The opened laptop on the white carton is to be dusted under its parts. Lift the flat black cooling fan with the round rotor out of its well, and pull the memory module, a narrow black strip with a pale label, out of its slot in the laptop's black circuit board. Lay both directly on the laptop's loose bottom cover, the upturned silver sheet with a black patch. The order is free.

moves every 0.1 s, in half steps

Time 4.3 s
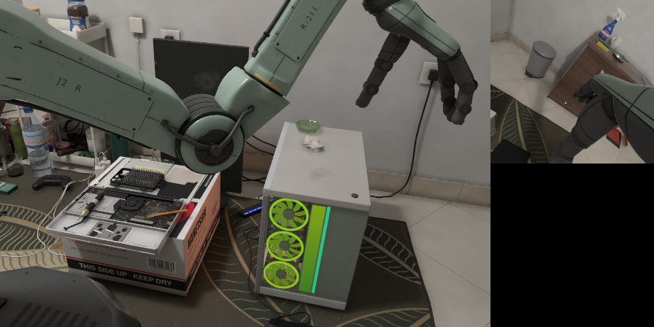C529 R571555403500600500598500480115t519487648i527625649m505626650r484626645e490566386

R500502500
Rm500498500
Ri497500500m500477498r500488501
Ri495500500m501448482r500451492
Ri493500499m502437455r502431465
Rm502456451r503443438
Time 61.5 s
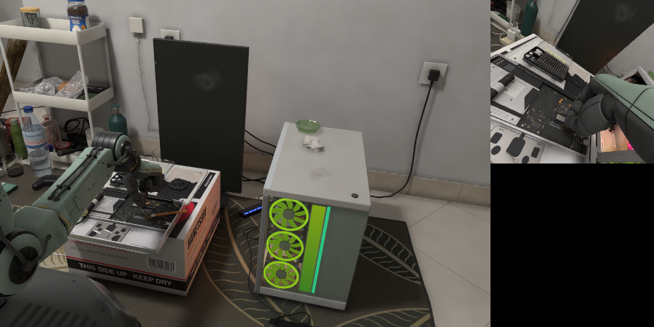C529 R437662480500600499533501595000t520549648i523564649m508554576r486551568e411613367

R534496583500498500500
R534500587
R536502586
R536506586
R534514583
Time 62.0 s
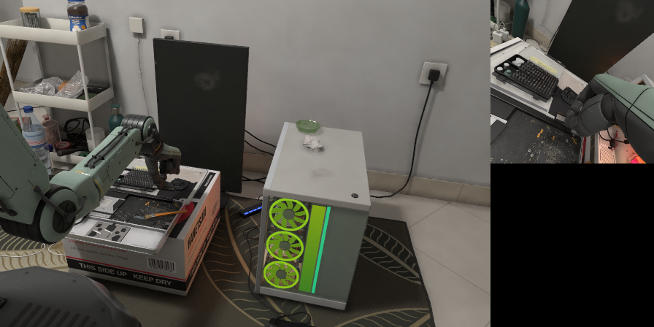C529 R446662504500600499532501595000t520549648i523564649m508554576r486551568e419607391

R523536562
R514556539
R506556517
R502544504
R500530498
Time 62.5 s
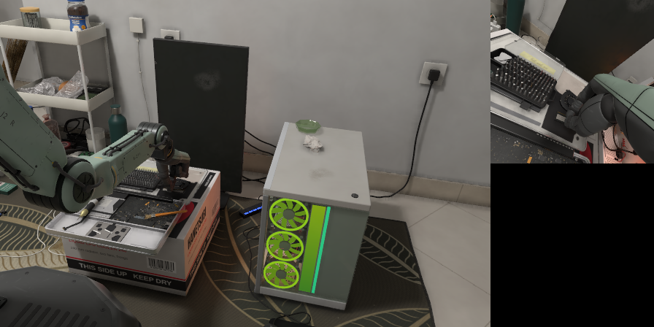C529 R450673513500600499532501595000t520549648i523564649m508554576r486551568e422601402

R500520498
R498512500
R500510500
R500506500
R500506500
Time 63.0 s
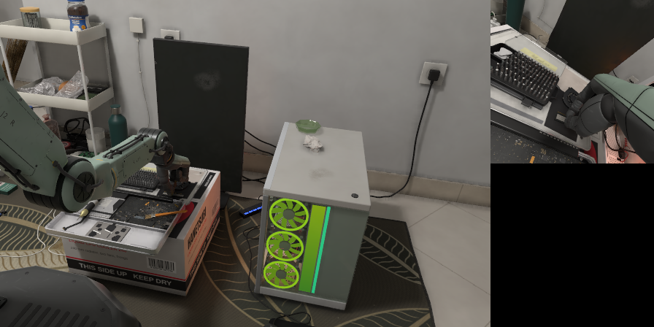C529 R450676513500600500532500595000t520549648i523564649m508554576r486551568e422601403

hold
hold
Rt503528487
Rt502520491i502481491m500500502r500499502
Rt501503498i500496498m500499505r500498507
R500504498t500492501i499507501m500497510r500498510
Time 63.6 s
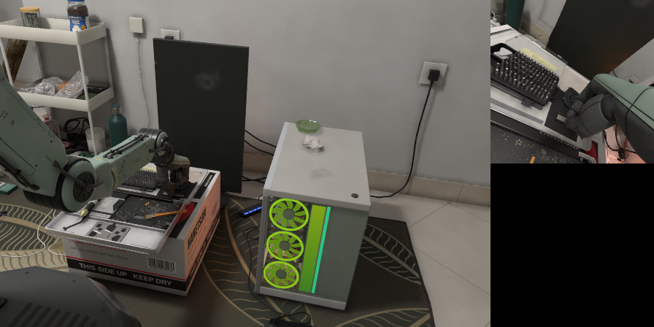C529 R450676513500600500532500595000t519548647i522565649m508553580r486549573e422601403

Rt501490501i499509501m500499510r500498508
Ri498510502r500499505
Rt500493501i499505501m500500503
Rt500498501m500500502
Rt500501500
hold
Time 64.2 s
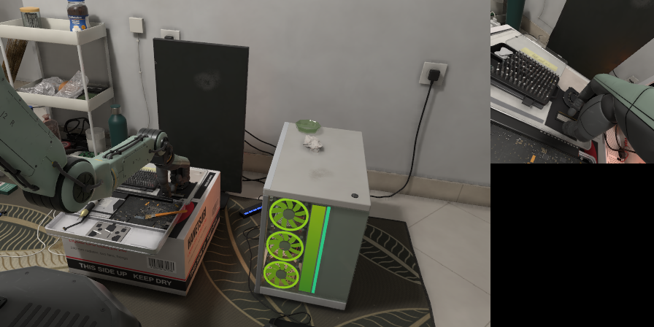C529 R450676513500600500532500595004t520539649i521572650m508552589r486548580e422601402

hold
R500500500
R500496500
R500488502
R500478502i500499500
R500466500
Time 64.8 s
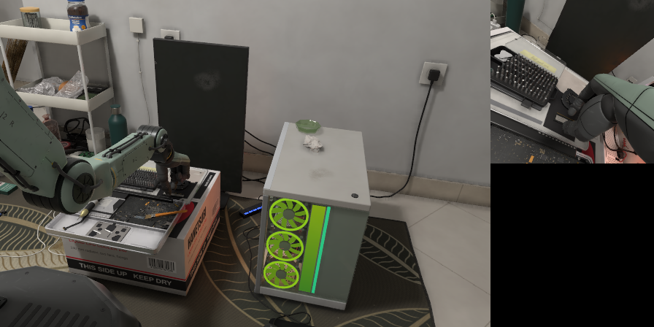C529 R450673513500600500532500595005t520539649i521574650m508552589r486548580e422602402

R500460500
R500474500
hold
R500502500
hold
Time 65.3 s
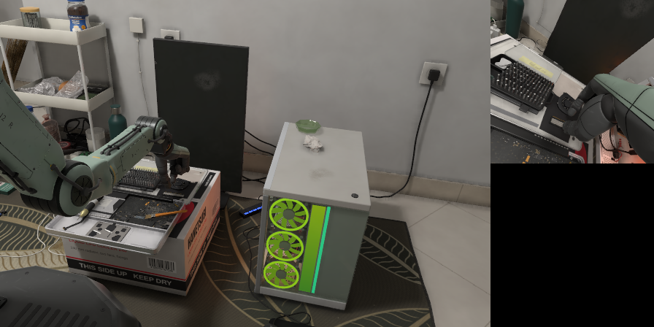C529 R450667513500600499532501595004t520540649i521573650m508552589r486548580e422602401

R500496500t500498500i500502500
R500476500t500495500i500505500
R499452494t500491500i499508500
R496436478t500490500i499510500
R492430463t500489500i499511500
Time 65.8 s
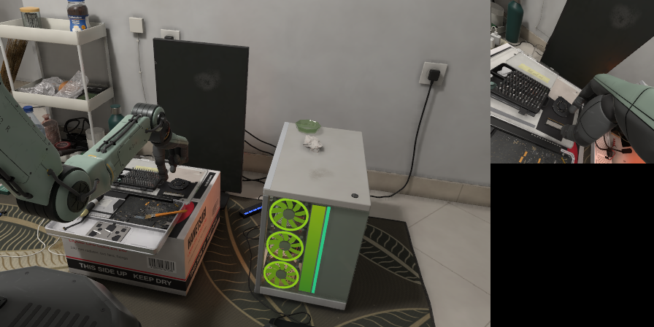C529 R449656510500600500532500595019t520530649i520583650m508552589r486548580e421604398

R491434453t500489500i499511500
R490444447t500489500i499511500
R491458455t500489500i500510499
R494472466t500491500i500509499
R498486482i500505500
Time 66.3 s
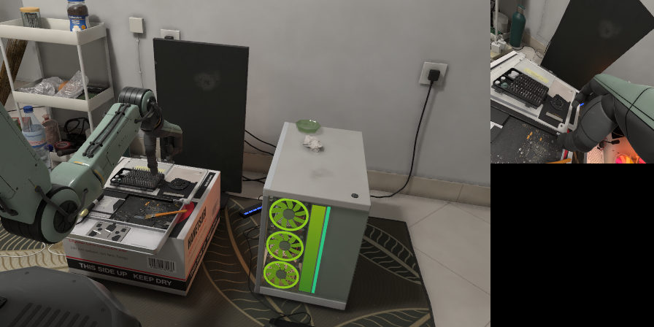C529 R447643499500600500532500595044t519513649i520599650m508552589r486548580e419608389

hold
hold
hold
hold
hold
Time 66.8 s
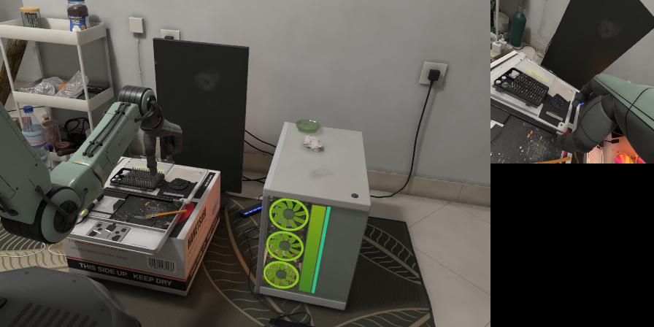C529 R447643499500600500532500595045t520512649i519600650m508552589r486548580e419608389

hold
hold
hold
hold
hold
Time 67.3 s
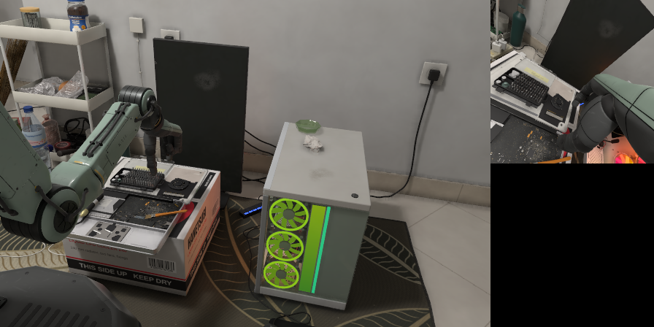C529 R447643499500600499532501595045t520512649i519600650m508552589r486548580e419608389

done
